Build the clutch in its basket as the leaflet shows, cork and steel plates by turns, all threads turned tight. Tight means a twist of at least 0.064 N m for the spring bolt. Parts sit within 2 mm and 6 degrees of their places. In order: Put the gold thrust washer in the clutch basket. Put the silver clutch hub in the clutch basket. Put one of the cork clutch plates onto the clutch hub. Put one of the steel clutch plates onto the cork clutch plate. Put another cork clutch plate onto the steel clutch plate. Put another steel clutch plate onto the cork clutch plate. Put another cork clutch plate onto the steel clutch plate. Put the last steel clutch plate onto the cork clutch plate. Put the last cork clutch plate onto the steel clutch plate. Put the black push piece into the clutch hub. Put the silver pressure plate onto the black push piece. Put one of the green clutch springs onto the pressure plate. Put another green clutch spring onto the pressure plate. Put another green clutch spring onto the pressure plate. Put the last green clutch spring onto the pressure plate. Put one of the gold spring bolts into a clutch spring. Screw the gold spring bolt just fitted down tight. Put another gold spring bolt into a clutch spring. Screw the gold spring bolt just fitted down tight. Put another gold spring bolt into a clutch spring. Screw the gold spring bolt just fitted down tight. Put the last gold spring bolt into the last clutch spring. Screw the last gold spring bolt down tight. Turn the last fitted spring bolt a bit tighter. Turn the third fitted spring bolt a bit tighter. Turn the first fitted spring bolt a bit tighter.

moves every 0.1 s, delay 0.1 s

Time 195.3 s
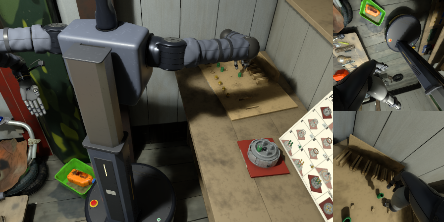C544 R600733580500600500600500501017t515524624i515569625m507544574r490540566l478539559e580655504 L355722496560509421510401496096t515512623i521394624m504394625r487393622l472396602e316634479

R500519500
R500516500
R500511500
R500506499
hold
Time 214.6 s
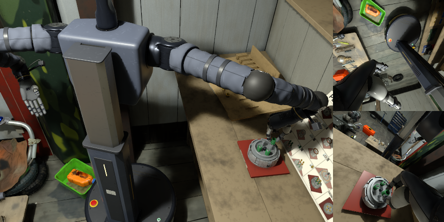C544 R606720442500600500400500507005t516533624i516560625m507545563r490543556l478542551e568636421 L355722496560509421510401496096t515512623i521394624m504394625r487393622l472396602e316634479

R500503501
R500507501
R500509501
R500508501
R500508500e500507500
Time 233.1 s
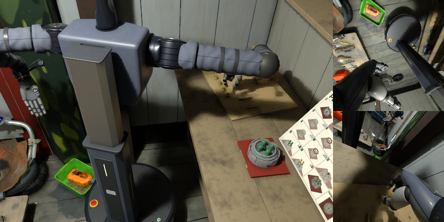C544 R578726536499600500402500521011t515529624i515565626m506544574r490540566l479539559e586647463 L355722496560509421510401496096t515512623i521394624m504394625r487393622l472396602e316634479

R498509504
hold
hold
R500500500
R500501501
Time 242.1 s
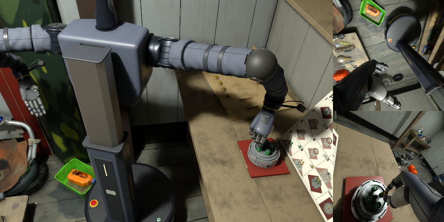C544 R594725441500600500432500427001t514534624i516556626m507545562r490543556l478542551e568622425 L355722496560509421510401497096t515512623i521394624m504394625r487393622l472396602e316634479

R500501500501549500500
R500500500500550500500e496508492
R500500499500550500500
R500501499500550500500
R500500499500550500500e486504483
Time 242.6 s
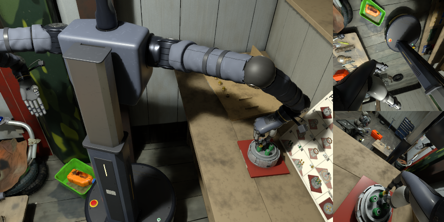C544 R594725441500600499401500513001t514534624i516556626m507545562r490543556l478542551e566625421 L355722496560509421510401496096t515512623i521394624m504394625r487393622l472396602e316634479

R500500499501550500500
R500500499501550499500t504512496
R500500499500550499500e474497477
R500500499500550500500
R500500499501550500500
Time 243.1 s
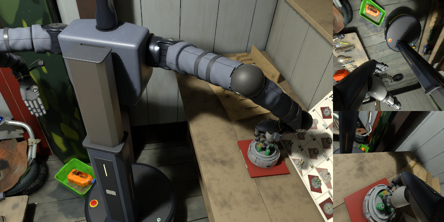C544 R594725441500600499453501588001t514535624i516557626m507545562r490543556l478542551e554624409 L355722496560509421510401496096t515512623i521394624m504394625r487393622l472396602e316634479

R500500499501547500500
R499500498500529500500e479495488
R499500499500510500500
hold
hold
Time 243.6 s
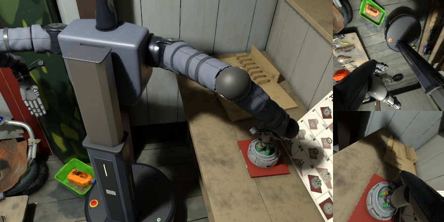C544 R595725441499600500496500600001t514535624i516557626m507545562r490543556l478542551e545622404 L355722496560509421510401496096t515512623i521394624m504394625r487393622l472396602e316634479

Rt503508497i501492497
R499500499500495499500t501503499i500497499
R499500499500478499500t500499500i500501500
R499500500499461500500t500498500i500502500
R500500500499454500500t500496500i500502500
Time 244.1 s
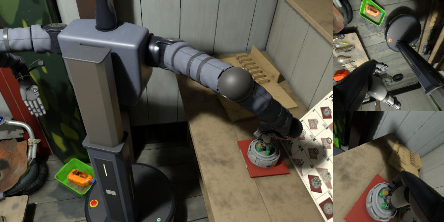C544 R594725441500600500464501593004t514534624i516560626m507545562r490543556l478542551e551623407 L355722496560509421510401496096t515512623i521394624m504394625r487393622l472396602e316634479

R501500500500452500500t500496500i500503500e528507520
R500500501500452501500
R500500501499452500500t500499500i499504499m500500502r500499502l500499501e523502521
R500500500499452500500i499502499m500499505r500499504l501498503
R500500500499452500500m500497506l501498506
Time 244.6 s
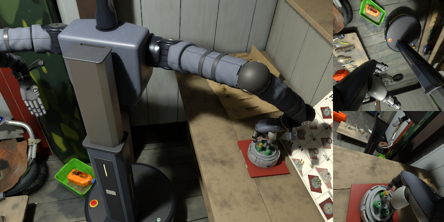C544 R594725440501600500407501536009t514530624i515563625m507545564r490542557l478541552e562625416 L355722496560509421510401496096t515512623i521394624m504394625r487393622l472396602e316634479

R500500500500452500500m500500505r500499506l500499503e512498514
R500500501500452500500m500500504r500500504l500500502
R500500500499453500500m500501504r500501503l500500502e506495509
R499500500499453500500m500500502r500500502
R500500501500453500500m500500502
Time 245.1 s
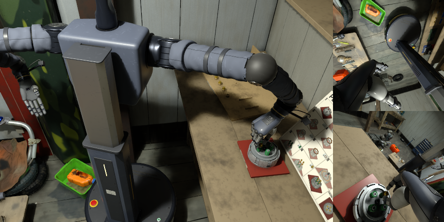C544 R594725440500600500421501439009t514530624i515564625m507544572r490542564l478540557e568622424 L355722496560509421510401496096t515512623i521394624m504394625r487393622l472396602e316634479

R500500500500453500500m499500502l500500502e498490502
R500500499499452500500r500499501
R500500500500452499500m500500502l501500501e494488498
R500500500500453499500r500499501
R500500500500456499500l501499501e491486497
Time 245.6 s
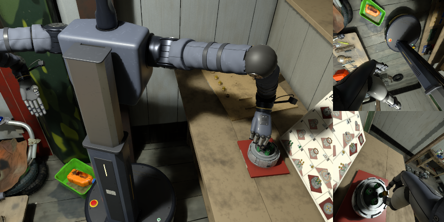C544 R594725440500600501501501400009t514530624i515564625m506543574r490540565l479540559e566615424 L355722496560509421510401496096t515512623i521394624m504394625r487393622l472396602e316634479

R500499500500473500500
hold
hold
hold
hold
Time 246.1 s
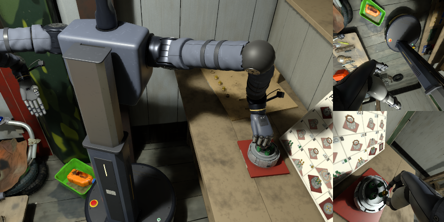C544 R594725441500600501525501403009t514530624i515564625m507543574r490540566l479539560e564613424 L355722496560509421510401496096t515512623i521394624m504394625r487393622l472396602e316634479

R501500500500501500500t501502500i501497500
R501501500500502500500t501503500i501496500
R501501500500503500500i500496500
R501500500500504500500t500503500i500496500
R501500500500504500500i500496500
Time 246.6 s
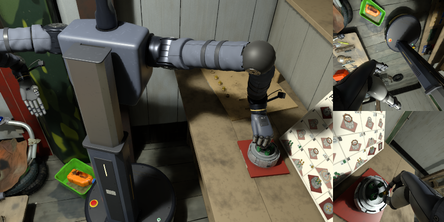C544 R595725441500600501520501402004t515533624i516560625m507543574r490540566l479539560e565614424 L355722496560509421510401496096t515512623i521394624m504394625r487393622l472396602e316634479

R500500500500506499500i501496500
R500500500500524499500i500498499l500500499
R500500500500544500500t501506499i501494498m500500498r500501498l500500498e508516502
R500501500500552501500t502507498m500500497r500500497l501500497
R500501500500553501500t502509498i501493498m500500497r500500497
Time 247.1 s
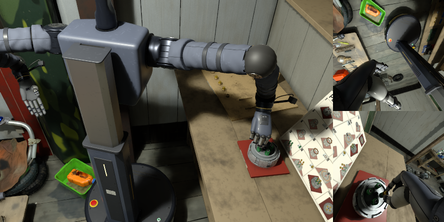C544 R595725441501600501473501404002t514534624i516557625m507543573r490540565l479539559e567617425 L355722496560509421510401496096t515512623i521394624m504394625r487393622l472396602e316634479

R500500500500553500500t502510497i501491497m500500497r500500497l501501497e504514499
R500500500500553500500t503511497i502490497m500500497r500500497
R500501500501553500500m500500497r500500497l500500498
R500500500501553500500m500500497r500500497l500500498e495509490
R501500500500553500500
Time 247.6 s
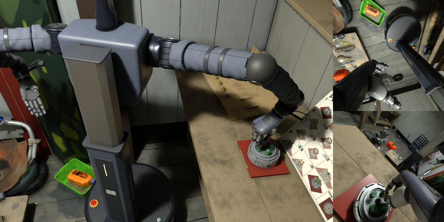C544 R594725441501600500402501482001t515535624i517557625m507544568r490540560l479540554e568625423 L355722496560509421510401497096t515512623i521394624m504394625r487393622l472396602e316634479

R500501499500553500500m500500497r500501498l500501498
R500500499501553500500e482504479
R500500499501553500500m500500497r500501498l500501498
R500501499500553499500
R500501499500553499500e470495476
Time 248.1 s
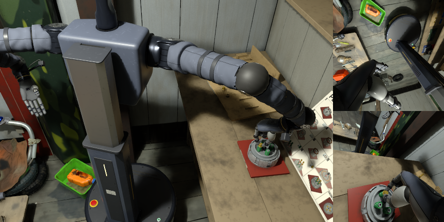C544 R595725441500600499434501575001t515535624i517557625m507544564r490541557l478541551e558625413 L355722496560509421510401496096t515512623i521394624m504394625r487393622l472396602e316634479

R500500499500553500500m500501499r499502499l500501499
R500500499501550500500
R500500499500531499500
R500500499500510499500
hold
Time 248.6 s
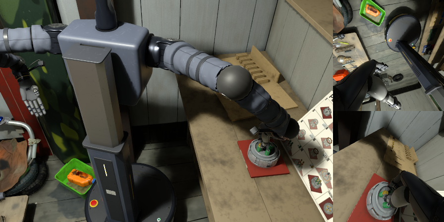C544 R595725441500600499496501600001t515535624i517558626m507545563r490543556l478542551e546621405 L355722496560509421510401496096t515512623i521394624m504394625r487393622l472396602e316634479

hold
Rt502508498i500492497
R500500500500495500500t500503499i500497499
R500500500500478500500t500499500i500501500e512508505
R500501500499460500500t500498500i501502500
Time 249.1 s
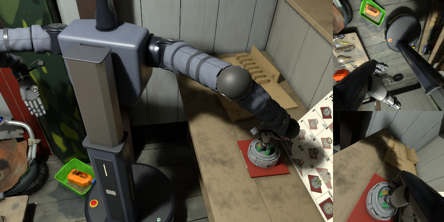C544 R595725441500600500481500598002t515535624i516559626m507545563r490543556l478542551e548623406 L355722496560509421510401496096t515512623i521394624m504394625r487393622l472396602e316634479

R500501500499453500500t500496500i501503500
R500500500500452500500t500496500i500503500
R499500500500452500500t500498500e525506520
R499500501499452500500i499502500m500500501
R500500500499453500500m500499505r500498503l500499501
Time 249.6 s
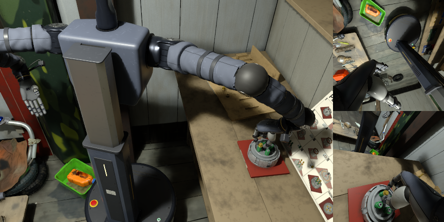C544 R595725441501600500410501544008t515531624i516563626m507545563r490543556l478542551e562626416 L355722496560509421510401496096t515512623i521394624m504394625r487393622l472396602e316634479

R500500500499453501500t500499500m500500505r500498506l501498505e516500517
R500500501499452501500m500500504r500499504l501497505
R500500501500452500500r500500502l501499505
R499500500500452500500m499500502r500500502l500500504e505493509
R499500500500453500500i499500499m499500502
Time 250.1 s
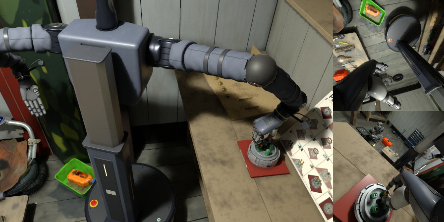C544 R594725441500600501411500455009t515530624i516564626m507544569r490541562l478539557e568624424 L355722496560509421510401496096t515512623i521394624m504394625r487393622l472396602e316634479

R500500500500453500500m500500502r500500502e500492503
R501500500499453499500i499500500m500500502r500500502l501500501
R501500499499453499500m500500502r500500502e496489500
R500500500500452500500m500500502r500500502
R500500500500452500500m500500502
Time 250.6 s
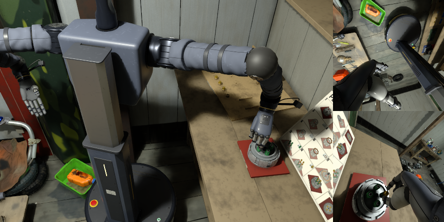C544 R595725441500600501482501402009t515530624i515564626m506544572r490541565l479539559e567618425 L355722496560509421510401496096t515512623i521394624m504394625r487393622l472396602e316634479

R500499500500456499500m500500502e491486496
R500499500500474499500
R500500500500492500500
R501501500500499500500
hold
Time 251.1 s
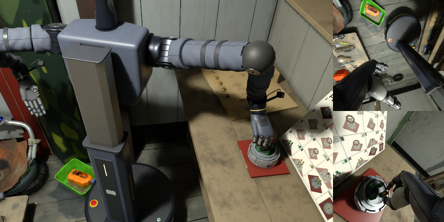C544 R594725441500600501525501403009t515530624i515564626m506544574r490541565l479539559e564613424 L355722496560509421510401496096t515512623i521394624m504394625r487393622l472396602e316634479

R500500500t500503500i501495500
Rt500504500
R500500499i501494500
Rt500503500i501494500
Rt500499500i500497500
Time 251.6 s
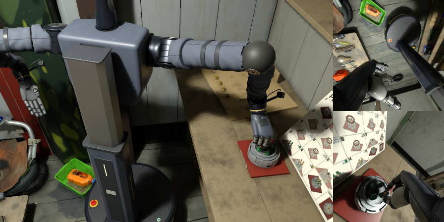C544 R595725440500600501525501403003t515533624i516559626m506544574r490541565l479539559e564614424 L355722496560509421510401496096t515512623i521394624m504394625r487393622l472396602e316634479

Rt500504499i500496498
R500501500500503500500t501507498i501494497m500500497r500500498l500500498
R500501500500520500500r500500497
R500500500500539500500t501508498i501493498m500500497l500500497
R500500501500547500500t501510498i501492498m500500497r500500497e508516502
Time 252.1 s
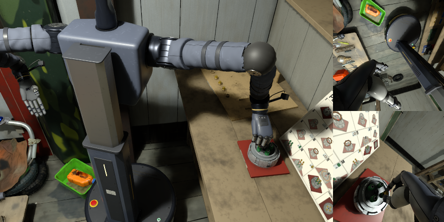C544 R595725440500600501494501400002t515534624i516557625m506544571r490541563l478539557e567616425 L355722496560509421510401496096t515512623i521394624m504394625r487393622l472396602e316634479

R500501501500548500500t502511497m500500497r500500497l501501498
R500501500500548501500t502511497i501489497m500500497l501501498e505514500
R500501500501548501500i502488496m500500497r500501497l501501498
R500501500501548500500
R500501500500548500500t503512496i502489496m500500497r500501497l500500498e498510494
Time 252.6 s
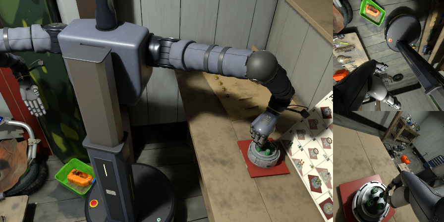C544 R594725440501600500416501445001t514534624i516556626m506544567r490541559l479541554e569623425 L355722496560509421510401496096t515512623i521394624m504394625r487393622l472396602e316634479

R501501501500549500500
R501501500500549500500m500500497r500501498l500501498
R501501500501548500500e489504486
R501501500501548499500
R501501500500548499500e482502480
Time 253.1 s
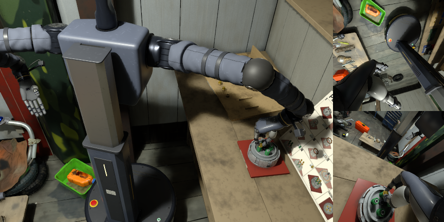C544 R594725441500600500403500526001t515535624i516557626m507544563r490542556l478542551e566626420 L355722496560509421510401496096t515512623i521394624m504394625r487393622l472396602e316634479

R501501500500548500500
R501501499501548500500
R501501499500547499500e471494478
R501500499500547499500
R501500499500545499500
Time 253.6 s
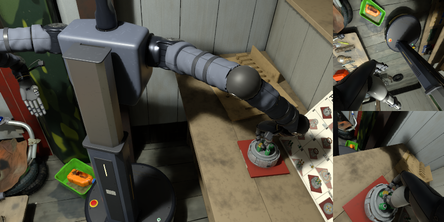C544 R595725441500600499472501596001t515535624i516557626m507544563r490542556l478542551e550623407 L355722496560509421510401496096t515512623i521394624m504394625r487393622l472396602e316634479

R501501499500528500500
hold
hold
Rt502508498i501491497
R500500499500495499500t500503499i500497499
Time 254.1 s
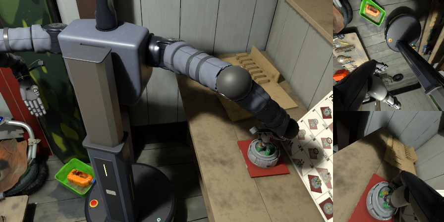C544 R595725441499600500497500600001t516535624i516557626m507544563r490542556l478542551e546622405 L355722496560509421510401496096t515512623i521394624m504394625r487393622l472396602e316634479

R500500500500477499500t500499500i500501500
R500501500500459500500t500498500i500502500e524511513
R501501500499453500500t500496500i500502500
R501501500499452500500t500496500i500503500
R499500500499452500500e526505521
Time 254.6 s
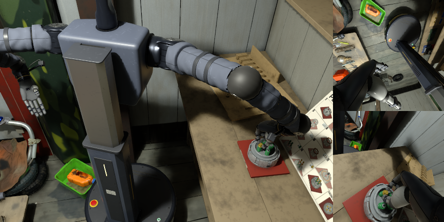C544 R595726441501600500433501574007t516531624i516562626m507544563r490542556l478542551e558625412 L355722496560509421510401496096t515512623i521394624m504394625r487393622l472396602e316634479

R499500500500452500500t499500500i500502499
R499500500500452501500t500501500
R499500500499452501500m500500502r500499502l500499501e516498518
R500500500499452500500t500499500m500500504r500499504l501497503
R500500500499452500500i499500500m500498506r500499503l500498505
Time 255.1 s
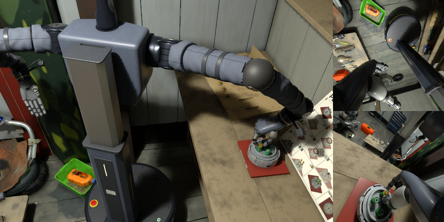C544 R595725441501600500400501490008t515531624i516564625m507544565r490541558l479540553e567625422 L355722496560509421510401497096t515512623i521394624m504394625r487393622l472396602e316634479

R499500500499453500500m500499507r500499506l500499503e505495508
R500500500500453500500m500500504l500500502
R501500500500453500500m500501504r500500504l501500502
R500500500500453500500r500500502e498490502
R500500500500452499500r500500502l500500502
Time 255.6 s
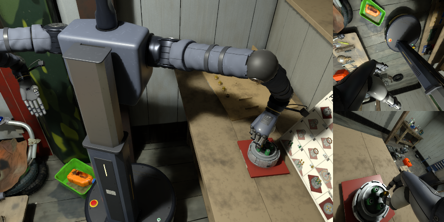C544 R595726440500600501440500420009t515530624i515564625m507543572r490540564l479539557e569622425 L355722496560509421510401496096t515512623i521394624m504394625r487393622l472396602e316634479

R500500500500452499500m499500502l500500502e494487498
R500499500499453500500
R500500500500456500500m500500501e492486498
R500500500500473499500
hold
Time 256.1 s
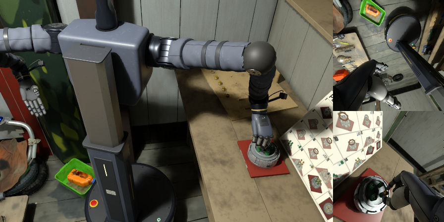C544 R594726441499600501522501402009t515530624i515564625m506543574r490540566l479539559e565614424 L355722496560509421510401496096t515512623i521394624m504394625r487393622l472396602e316634479

hold
R501500500500500500500
hold
hold
R500500499500503500500t500503500i501497500
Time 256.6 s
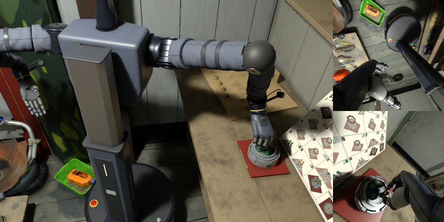C544 R595725441500600501525500403009t515530624i515564625m506543574r490540566l479539559e565613424 L355722496560509421510401496096t515512623i521394624m504394625r487393622l472396602e316634479

R500501499500505500500t500504500i501496500
R500501500500505500500t500504500i501496500
R500500500500505500500t500501500i500496500
R500500500500505500500t500498500i500496500
R500500500500509500500i500495500
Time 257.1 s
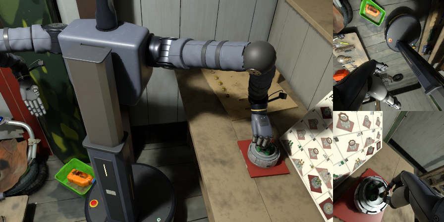C544 R595726440500600501517500401004t515532624i516559626m506543574r490540566l479539559e565614424 L355722496560509421510401496096t515512623i521394624m504394625r487393622l472396602e316634479

R500500500500526500500t500504499i500498499e505510501
R500501501500543500500t501508498i501494497m500500498r500500498l500500499
R500501501500550500500m500500497r500500497l500500498e507517501
R500500500500552501500t501508498i501493498m500500497l501500497
R500500500501553500500m500500497r500500497
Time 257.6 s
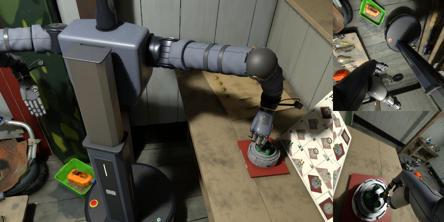C544 R594726440500600500442500418002t514534624i516557625m507544572r490540564l479539557e568621425 L355722496560509421510401496096t515512623i521394624m504394625r487393622l472396602e316634479

R500500500500552500500t502509498i501491497m500500497r500500497l501501498e501510497
R500500500500552500500t503510497i502489496m500500497r500500497l500500498
R501501500501552500500e494507490
R501500500501552500500t502510497m500500497r500500497l500500498
R501500499500552500500i502490497m500500497l500501498e486504483
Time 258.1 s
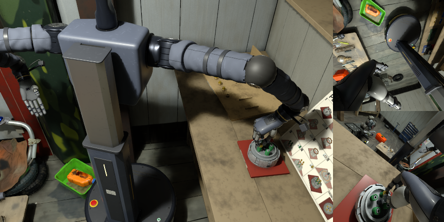C544 R594726441500600500400500505001t515534624i516557625m507544568r491540560l479539554e567625421 L355722496560509421510401496096t515512623i521394624m504394625r487393622l472396602e316634479

R501501499500552500500
R500500499501552499500m500500497r499501498l500501498
R500500499500552499500e473498475
R501501499500552500500
R501501499500552499500m500501499r500502499l500501499
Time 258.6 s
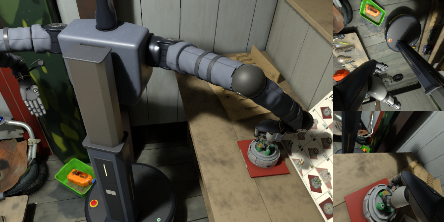C544 R595726441499600499443500582001t515535624i517557625m507544564r490541557l478541551e558625412 L355722496560509421510401496096t515512623i521394624m504394625r487393622l472396602e316634479

R500500498500549499500
R500500498500530499500
R500501499500510499500
hold
R500500499
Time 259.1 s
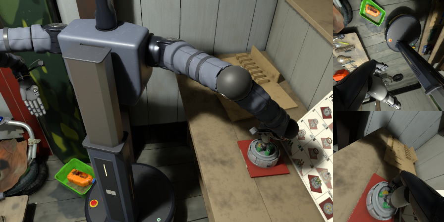C544 R595726441500600500497500600001t515535624i517557625m507545563r490543556l478542551e546621405 L355722496560509421510401496096t515512623i521394624m504394625r487393622l472396602e316634479

Rt502507498i500492497
R500500499500499500500t501502499i500497499
R500500499500495500500t500499500i500501500
R500501499499478500500t500498500i501502500e512506506
R500501500499461500500t500496500i500503500
